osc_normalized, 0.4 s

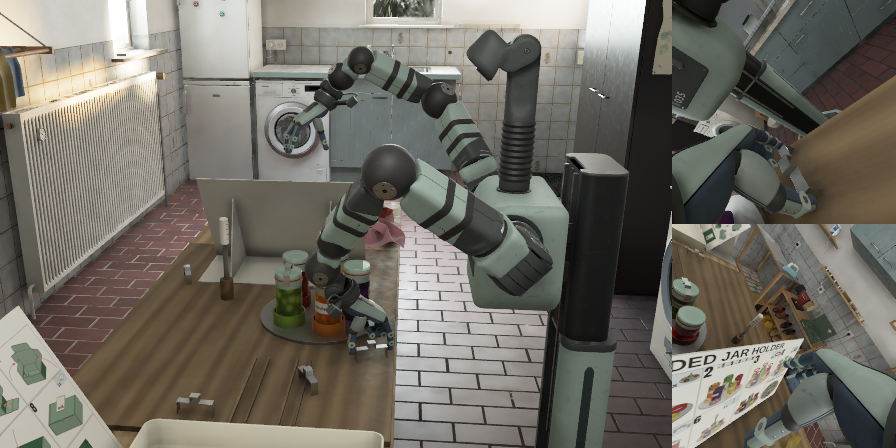R 525 -351 342, 0 0 -100, 90 43 0, 81, tips 13 -10 103, 18 89 104, 3 90 105, -11 90 102. L 332 131 38, 0 -1 -100, 94 33 0, 45, tips 13 0 104, 13 -80 105, 5 -36 62, -8 -34 55. Base. Camera 277 1408 720, 9 -95 -31, -100 -10 0

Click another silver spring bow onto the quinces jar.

[0.000, 0.000, 0.000, 0.000, 0.000, 0.000, -1.00, 0.000, 0.000, 0.000, 0.000, 0.000, 0.000, 0.000, 0.000, 0.000, 0.000, 0.000, 0.000, 0.000, 0.000, 0.000, 0.000, 0.000, 0.000, 0.33, 0.000, -0.038, 0.005, 0.000, 0.035, 0.005, 0.000, 0.000, 0.000, 0.000, 0.000, 0.000, 0.000, 0.000, 0.000]
